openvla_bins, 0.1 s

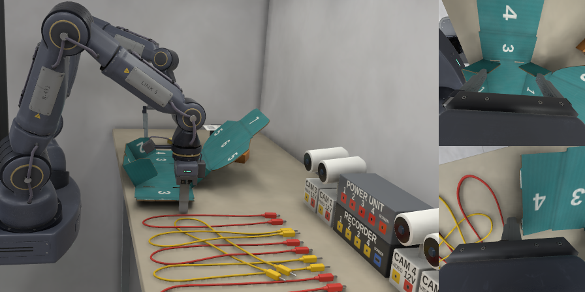R -85 144 1224, -7 97 25, -13 -26 96, 0. L -163 -39 1586, 0 100 8, 99 -1 14, 110. Base. Camera 466, 7 -97 -25

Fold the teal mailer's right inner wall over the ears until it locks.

128 128 128 128 128 128 1 126 129 128 128 127 131 232 128 128 128
